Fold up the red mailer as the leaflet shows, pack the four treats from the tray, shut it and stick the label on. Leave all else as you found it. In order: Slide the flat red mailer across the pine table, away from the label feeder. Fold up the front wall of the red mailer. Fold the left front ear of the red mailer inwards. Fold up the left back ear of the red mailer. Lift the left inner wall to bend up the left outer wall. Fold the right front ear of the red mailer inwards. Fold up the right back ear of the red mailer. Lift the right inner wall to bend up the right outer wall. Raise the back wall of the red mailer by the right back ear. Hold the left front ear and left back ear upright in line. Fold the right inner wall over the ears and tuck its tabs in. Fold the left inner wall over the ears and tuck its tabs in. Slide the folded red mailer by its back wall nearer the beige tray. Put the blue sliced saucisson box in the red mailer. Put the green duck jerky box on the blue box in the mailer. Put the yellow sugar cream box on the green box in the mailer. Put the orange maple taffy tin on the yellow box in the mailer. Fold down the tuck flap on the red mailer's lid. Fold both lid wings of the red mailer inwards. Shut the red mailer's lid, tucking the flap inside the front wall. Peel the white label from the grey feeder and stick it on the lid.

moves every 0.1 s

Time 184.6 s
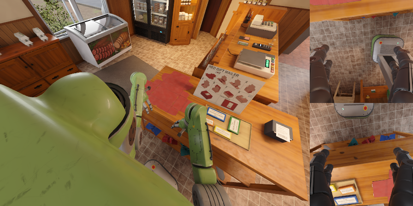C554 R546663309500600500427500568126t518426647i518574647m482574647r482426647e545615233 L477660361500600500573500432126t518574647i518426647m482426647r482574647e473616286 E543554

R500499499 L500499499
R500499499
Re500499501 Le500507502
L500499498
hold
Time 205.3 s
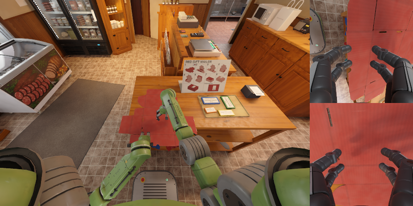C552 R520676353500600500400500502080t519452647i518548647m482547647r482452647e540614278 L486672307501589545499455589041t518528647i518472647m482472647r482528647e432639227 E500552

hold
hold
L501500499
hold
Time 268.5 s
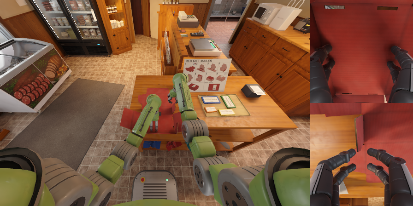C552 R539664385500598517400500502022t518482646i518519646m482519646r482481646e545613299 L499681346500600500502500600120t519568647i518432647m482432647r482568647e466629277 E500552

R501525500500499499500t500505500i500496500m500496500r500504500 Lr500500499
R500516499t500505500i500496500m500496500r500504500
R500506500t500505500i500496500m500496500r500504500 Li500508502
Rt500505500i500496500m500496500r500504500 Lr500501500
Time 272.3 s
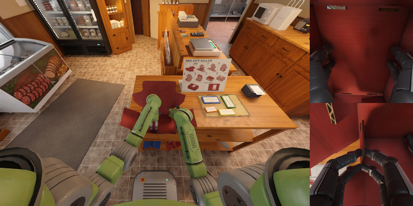C552 R536663357501578563400500502000t518496646i518508646m482505645r482495645e549635245 L498680345500600501500499600112t519565646i518437647m482435647r482566647e465629276 E500552

L493449497510484498500t500490500i500511500m500511500r500488500
L490448496509483499500t500494500i500511500m500511500r500489500
L488460497506483499500t500495500i500512500m500511500r500488500
L487476499502482499500t500495500i500511500m500511500r500488500
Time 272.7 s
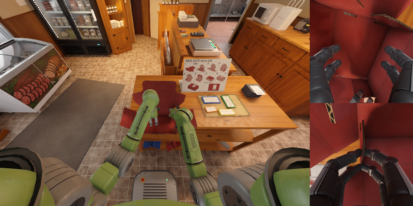C552 R537663357501578563400500502000t518496646i518508646m482505645r482495645e549635245 L495662344500599513480488597090t519555647i518449647m482447647r482553647e463625271 E500552

R500505499 L488487500499482499500t500493500i500511500m500511500r500488500
L490492500498481499500t500492500i500512500m500511500r500488500
L491494500498481499500t500491500i500505500m500511500r500489500
Ri499466477 L490496500498481499500t500491500i500505500m500505500r500495500
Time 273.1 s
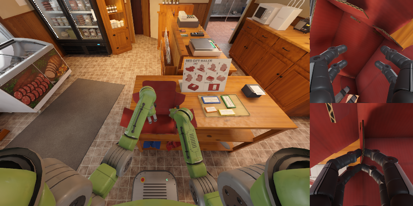C552 R537663357501578563400500502000t518496646i518508646m482505645r482495645e549635245 L490657344499599512452489587065t519545646i518464647m482462647r482537647e462621271 E500552

L490497500498482499500t500492500i500503500m500505500r500496500
L490498500498482499500t500499500
L490497500498482499500t500491499i500515497m500516497r500484497
L490498500499481499500t500498500i500501500m500501500r500499500
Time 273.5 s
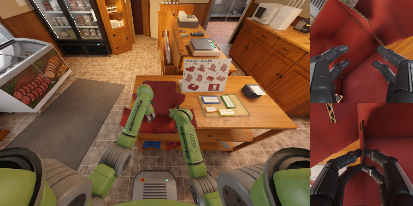C552 R537663357501578563400500502000t518496646i518508646m482505645r482495645e549635245 L486656345498600508431493572053t519538646i518469646m482469647r482531646e461618272 E500552

L490498500499481499500t500495500m500498500
L489499500498481499500
Ri499466477 L489498500498482499500
Ri499466477 L490498500498482498500
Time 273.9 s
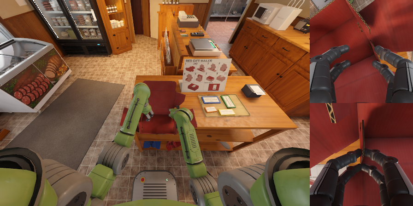C552 R537663357501578563400500502000t518496646i518508646m482505645r482495645e549635245 L482655345497600506416495553050t519533646i518468647m482468646r482532647e460615272 E500552

Ri499466477 L490498500498482498500
Ri499466477 L490498500498482499500
Ri499466477 L489498500499481499500
Ri499466477 L489499500499481499500
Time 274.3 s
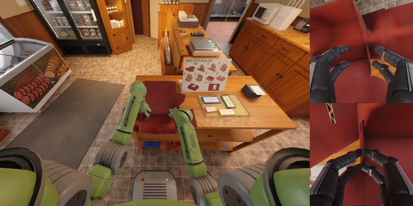C552 R537663357501578563400500502000t518496646i518508646m482505645r482495645e549635245 L478654345499600502404498526050t519533646i518467647m482467646r482533647e458612272 E500552

Ri498466477 L490499500498482499500
Ri498466477 L490499500498483499500e497497502
Ri498466476e500501501 L494506500499489499500e498504502
Ri498466477 L498512500
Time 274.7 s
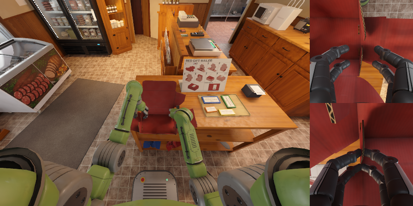C552 R537662357501578563400500502000t518496646i518508646m482505645r482495645e549635245 L474654345500600500400500504050t519533646i518467647m482467646r482533647e457611273 E500552

Ri498466477 L500510499
Ri498466477
Rt501521488i498466477
Ri498466477
Ri498466477
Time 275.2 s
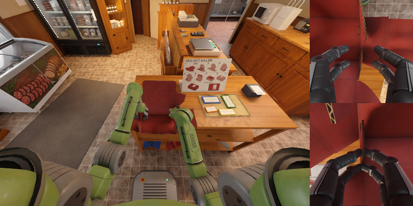C552 R537662357501578563400500502000t518496646i518508646m482505645r482495645e549635245 L474657345500600500400500504050t519533646i518467647m482467646r482533647e457613272 E500552

Ri498466476
Ri498466476
Ri498466476 L499499499
Ri498466477
Ri498466477
Ri498466477
Ri498466476
Rt501518490i498470481m500475484r500525484e500494498 L500504499499500501500t500495500i500505500m500505500r500495500
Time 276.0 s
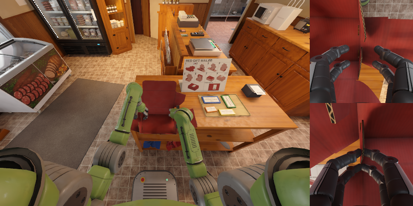C552 R537662357501578563400500502000t518496646i518508646m482505645r482495645e549635245 L474657345500600500400500504050t519533646i518467647m482467646r482533647e457613272 E500552

Rt501515492i498473484m500478487r500522487 L500511499498500503500
Rt501514493i498475486m500480489r500520489 L500516500498500504500t500495500i500505500m500505500r500495500
Rt501513494i498477487m500482490r500518490 L499519499498499504500t500495500i500506500m500505500r500495500
Rt501512495i498479488m500484491r500517491 L499518499498499503500t500495500i500506500m500505500r500495500
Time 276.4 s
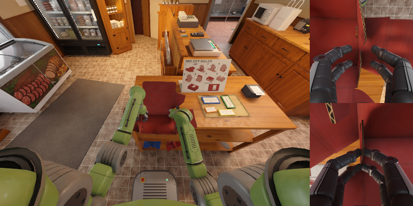C552 R537664357501578563400500502000t518495646i518508646m482505645r482495645e549634244 L474664345495600497400495503038t519527646i518473647m482473646r482527647e458615274 E500552

Rt501511495i498480489m500484492r500516492 L500519499498500503500t500496500i500506500m500505500r500495500
Ri498480489m500485492r500515492 L500518500498500504500t500496500i500506500m500505500r500495500
Rt501511495i498481490 L500518499498500504500t500496500i500506500m500505500r500495500
Ri498481490r500514492 L500514499t500496500i500506500m500505500r500495500
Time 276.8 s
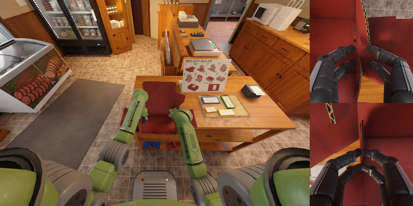C552 R537664357501578563400500502000t519495646i518508646m482505645r482495645e549634244 L473673345490599493401490503024t519521646i518481647m482480646r482521647e459618275 E500552

Rt500510496i498482491m500486493r500514493 L499507499500500501500t500496500i500506500m500505500r500495500
Ri498482491 Lt500496500i500506500m500505500r500495500
Ri498482490r500514493 Lt500496500i500506500m500505500r500495500
Ri498482490 Lt500496500i500506500m500505500r500495500
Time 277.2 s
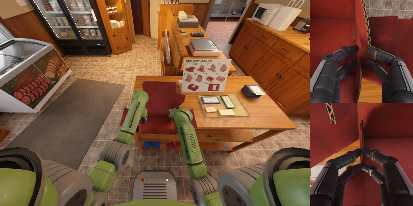C552 R537664357501578563400500502000t518494647i518508646m482505645r482495645e549634244 L473674345489599494401489503013t519516646i518487647m482485647r482516647e459619275 E500552

Ri498482491 Lt500496500i500506500m500505500r500495500
Ri498483491 Lt500496500i500506500m500505500r500495500
Ri498483491m500487493 Lt500496500i500506499m500505500r500495500
Ri498483491 L501500499t500496500m500505500r500495500
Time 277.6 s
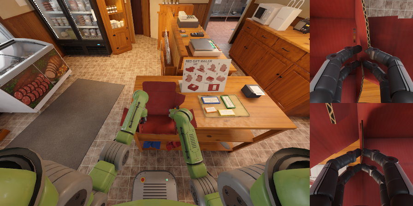C552 R537664357501578563400500502000t518494647i518508646m482506645r482495645e549634244 L473674345489599494401489503002t519511647i518494647m482491647r482509647e459619275 E500552

Ri498483491 L503500499t500501500i500501500m500505500r500495500
R500505499500500499500i498483491 L505500499501500501500t500498499i500504498m500503498r500497498
R500505498501500499500i498482491 L506501499505500503500t500493497i500511495m500508495r500491495
R500505498502500500500i498482491r500513493 L505504498510501503500t500488495i500516492m500514493r500485492
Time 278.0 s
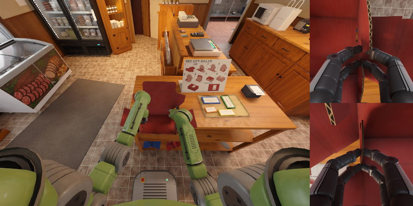C552 R537664357502577564400501502000t518494647i518508646m482506645r482495645e549635244 L475674345487599498401487503000t519511646i518496646m482493646r482508646e460619274 E500552

R500506496502499500500i498483491 L505505497515502502500t500488495i500516492m500515493r500484492
R500506495503499500500i498483491 L504506497517502500500i500514493
R500507494504500500500i498483491 L503506497515502500500
R500507495503500500500i498483491 L502505497513502500500
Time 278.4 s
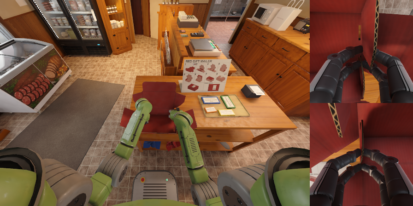C552 R537664356501573568400500502000t518494647i518508646m482506645r482495645e550635240 L477676345486597519401486503000t518511646i518497645m482493646r482507646e458626263 E500552

Ri498483491 L501506498512502500500
R500506497501500499500i498483491 L501506498512502499500
R500507496502500499500i497483491 L500506498512502499500
R500507496502500500500i497483491 L500506498512501500500
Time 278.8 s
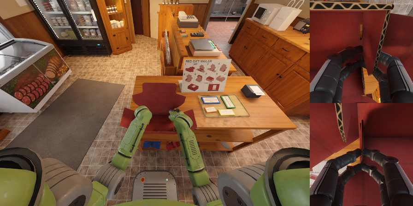C552 R537664356501571571400500502000t518494647i518508646m482506645r482495645e550636238 L477677345488593536401486503000t518511646i518497645m482493646r482507646e455630254 E500552

R500506497501500500500i497483491 L500506498511501500500
R500506498i497483491 L500507498512501500500
R500506498501500500500i497483491 L500507498514502499500
R500506497i497483491 L499507499512502500500
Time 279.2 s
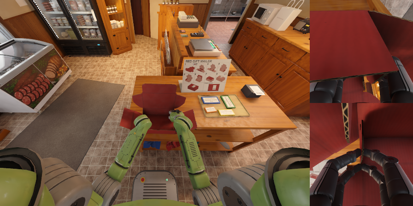C552 R537665355501569572400500502000t518494647i518508646m482506645r482495645e551636236 L477679345490585552401486503000t518510646i518497645m482493646r482507646e451633245 E500552

R500506498501500500500i497483491 L499505499506501500500
Ri497483491
Ri497483491 L499503500
Ri497483491
Rt501505498i499491496m500493497r500507497 Li500513495
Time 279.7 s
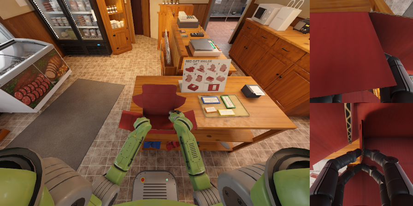C552 R537665355501569573400500502000t518494647i518508646m482506645r482495645e551636235 L477679345490583554401486503000t518510646i518497645m482493646r482507646e450634243 E500552

Rt500499500i500499500m500499500r500501500
Ri500501500m500501500r500499500
Rt500499500i500502500m500501500r500499500
Rt500499500i500502500m500502500r500498500
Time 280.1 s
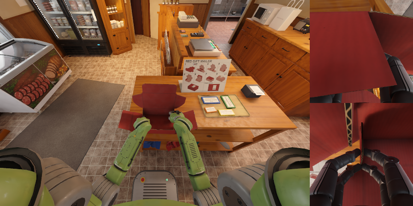C552 R537666354501569572400500502001t518492647i518509646m482507646r482493646e551636235 L477679345490583554401486503000t518510646i518497646m482493646r482507646e449634243 E500552

Rt500498500i500503500m500503500r500498500
Rt500490499i500508500m500509500r500491500
Rt500486499i500514500m500515500r500485500
Rt500483500i500518501m500519501r500481501
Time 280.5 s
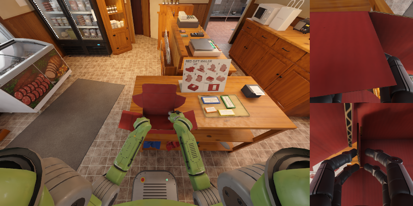C552 R537666355501569572400500502018t518483647i518517646m482515646r482485646e551636235 L477679345490583554401486503000t518510646i518497646m482493646r482507646e449634243 E500552

Rt500483500i500519501m500520501r500480501
Rt500488500i500513500m500513501
Ri500506500
hold
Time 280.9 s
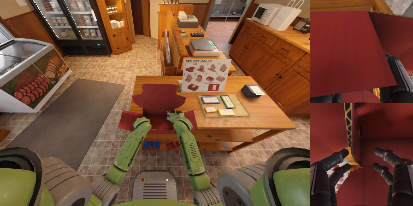C552 R537666355501569572400500502052t518467647i518534647m482533647r482467647e551636235 L477679345490583554401486503000t518510646i518497646m482493646r482507646e449634243 E500552

Lt500488494i499513494m499514494r499485493
hold
hold
R501488502495500500500
R503467506488501501500
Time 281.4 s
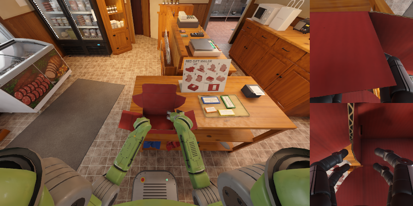C552 R537663355501572569400500502053t518466647i518535647m482534647r482466647e551636237 L477679345490583554401486503000t518510646i518497646m482494646r482507646e449634243 E500552

R509454507483501503500
R518456502482499506500
R528465497482498509500
R534475493483497511500
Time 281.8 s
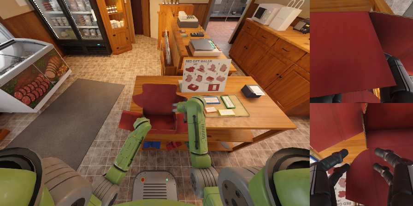C552 R545648355493586550400491502053t518466647i518535647m482534647r482466647e549628253 L477679345490583554401486503000t518510646i518497646m482494646r482507646e450634242 E500552

R536482491484496512500
R537485489484496513500
R538486489484496512500
R538487489484497512500
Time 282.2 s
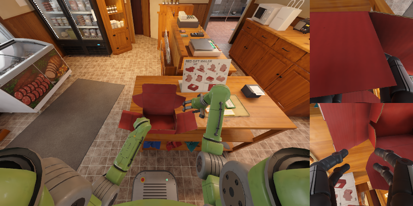C552 R560642350474592529404473500053t518466647i518535647m482534647r482466647e554617263 L477679345490583554401486503000t518510646i518497646m482494646r482507646e449634242 E500552

R537491489485497513500e523472527
R537497488485496513500
R538510486491497513500
R538525483499500515500
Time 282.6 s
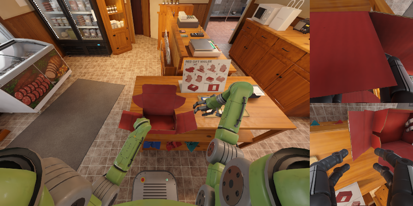C552 R575644344456589513411455502053t518466647i518534647m482534647r482466647e564607272 L477680345490583554401486503000t518510646i518497646m482494646r482507646e449634242 E500552

R534539482506502517500 Lt501487494i499512494m499513494r499485493
R527546485508502518500
R517543491505500517500
R508532497499498517500
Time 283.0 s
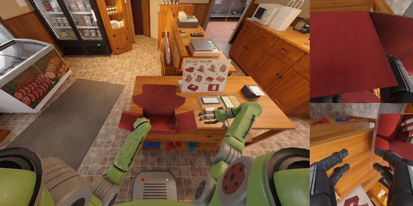C552 R584660340435573520425434498053t518466647i518534647m482534647r482466647e572616270 L477679345490583555401486503000t519510646i518497646m482493646r482507646e449634243 E500552

R503523500495496517500
R500519501493495517500
R499519502493494517500
R497519503494494517500e529497530 Le500500500
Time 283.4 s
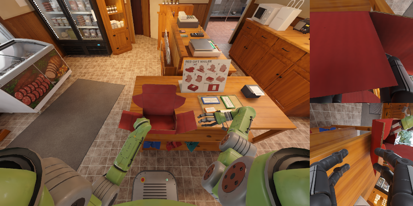C552 R584668340419557509442418500053t518466647i518534647m482534647r482466647e584613280 L477679345490583555401486503000t519510646i518497646m482493646r482507646e449634242 E500552

R497514502496496513500
R498506501497498506500
R499500500499500501500
hold
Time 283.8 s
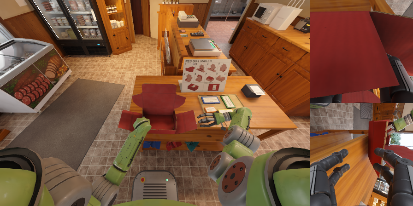C552 R583670341412547504453412502053t518466647i518534647m482534647r482466647e590611287 L477678345490583555401486503000t519510646i518497646m482493646r482507646e449633242 E500552

hold
hold
R499499499
R499499498
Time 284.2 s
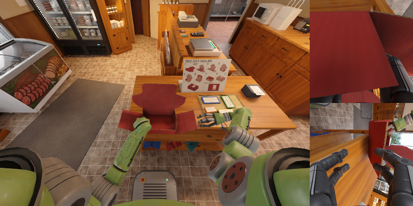C552 R584670341412547504453412502053t518466647i518534647m482534647r482466647e589611286 L477678345490583555401486503000t519510646i518496646m482494646r482507646e449633242 E500552

hold
hold
hold
R490505499 L499504499498500500500
R481510499e494505498 L499504499496500500500e503503506
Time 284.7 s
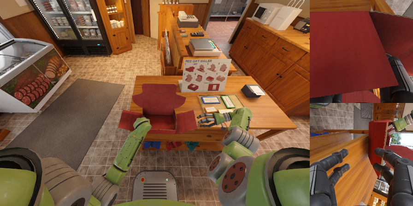C552 R583671340412547504453412502053t518466647i518534647m482534647r482466647e588612286 L477679345490584554401486503000t519510646i518496646m482494646r482507646e449633242 E500552

R475509499e483516492 L498505500495500500500e502502505
R475501501 L498505500495500500500e504500508
R477489500500500496500 Le503502506
R481477501500500492500
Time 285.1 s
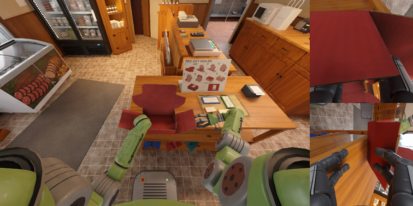C552 R573672341413549504451413502053t518466647i518534647m482534647r482466647e581616282 L477679345490586550401486504000t519510646i518496646m482494645r482507646e450634245 E500552

R481473500500500490500
R479474500499500490500
R477476501499500490500
R476478501499500490500
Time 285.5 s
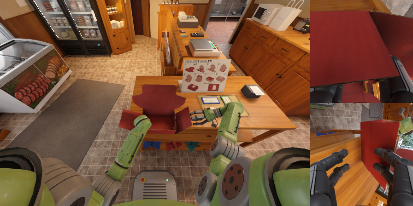C552 R565662341421562504438421503052t518466647i518534647m482534647r482466647e571614276 L477679345490586550401486504000t519510646i518496646m482494645r482507646e450634245 E500552

R474480501500500490500
R473482501500500490500e481499489
R471485501499499490500e482501490
R470487501499500490500i500501499
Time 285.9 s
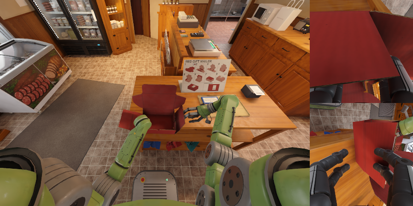C552 R555655342432573503427432503052t518466647i518534647m482534647r482466647e563613271 L477679345490586550401486504000t519510646i518496646m482494645r482507646e450634245 E500552

R470490501500500491500
R470493501500500491500
R475496501499500490500
R480499501499500490500m500501500
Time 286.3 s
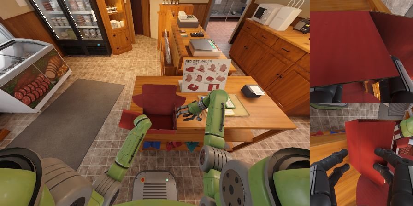C552 R544652342443582503418443504052t518466647i518534646m482533647r482466647e557613268 L477679345490586550401486504000t519510646i518496646m482494645r482507646e451634245 E500552

R483501501500500491500i500501501
R483504500500499491500m500502500
R484506500499500491500
R484509500499500492500 Lt500487493i499512495m499512495r499486494
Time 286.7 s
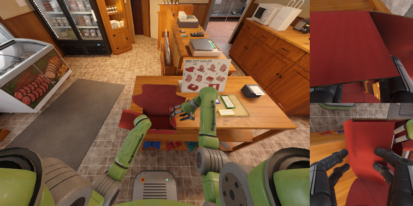C552 R538653342454589502411454504052t518466647i518534646m482534647r482466647e553614267 L477679345490586550401486504000t519510646i518496646m482494645r482507646e450634245 E500552

R485511500500500493500m500502500
R487513500500500493500m500502500
R489514500500500493500
R491515500500500492500m500502500
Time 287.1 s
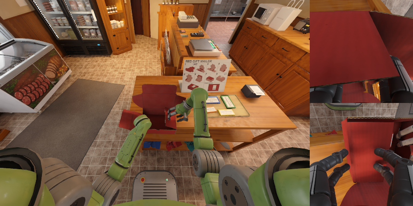C552 R533658343464593502407464505052t518466647i518534647m482535647r482466647e551616267 L478679345490586550401486504000t518510646i518496646m482494645r482507646e451634245 E500552

R493515500500500493500i500502501
R495515500499500494500m500499500
R497512500500500493500m500499500
R497509500500500492500t501500500i500501500
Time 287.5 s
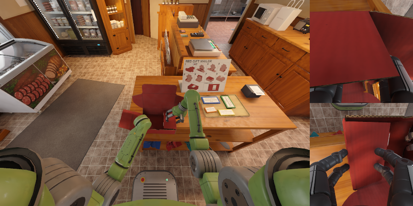C552 R531664343473596501404473505054t518465647i518535647m482535647r482465647e549619267 L477679345490586550401486504000t518510646i518496646m482494645r482507646e451634245 E500552

R497508500500500492500r500501500
R498507500500500492500
Rt500501500
R499501500500500498500
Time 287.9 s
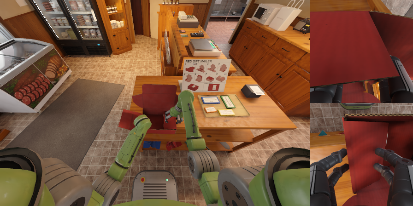C552 R531667343482598501402482505055t519465647i518535647m482535646r482465647e547620267 L478679345490586550401486504000t518510646i518496646m482493645r482507646e451634245 E500552

hold
hold
R499508502500500498500i500495500m500495500
R498515503500499496500
